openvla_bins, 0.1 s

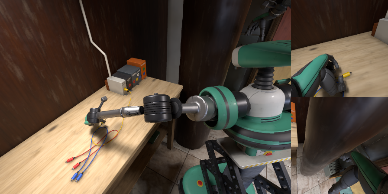R 632 -354 861, 6 79 61, -16 -59 79, 96, tips 15 -12 123, 21 106 124, 4 106 125, -13 107 122, -28 104 102. L -277 144 897, 24 47 85, 90 22 -38, 15, tips 17 -26 107, 17 -68 107, 6 -43 74, -10 -40 66, -21 -39 60. Base. Camera 678, -6 -79 -61

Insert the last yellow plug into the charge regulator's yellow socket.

128 128 128 128 128 128 255 128 128 128 128 128 128 128 128 128 128 128 128 128 128 128 128 129 129 128 128 128 39 128 128 128 128 128 128 128 128 128 128 128 128 128 128 128 128 128 128
